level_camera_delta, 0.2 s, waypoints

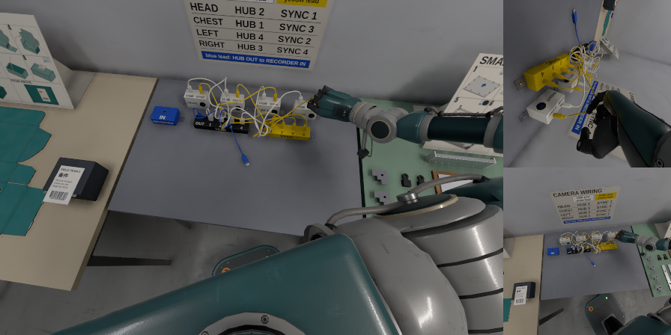R 222 537 470, 4 45 89, -100 2 4, 16, tips 17 28 106, 19 74 115, 6 43 75, -10 40 66, -22 39 60. Base. Head -18 65. Camera 688, -1 91 40, 100 1 0

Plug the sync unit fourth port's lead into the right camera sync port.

R492485489501497504502t500497500i498497492m500500500r500500500l500500500
